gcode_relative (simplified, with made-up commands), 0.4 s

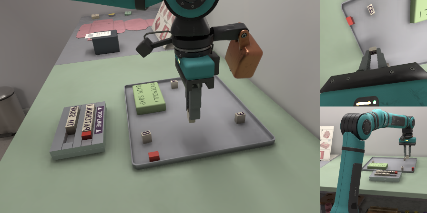R 785 -53 85, 0 0 -100, -19 98 0, 19. Camera 769 -464 349, -10 85 -52, 99 7 -8

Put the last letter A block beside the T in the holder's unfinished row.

G91 G1 X-106.9 Y-1.6 Z0.7 A0.0 B0.2 C-34.2 S0.0
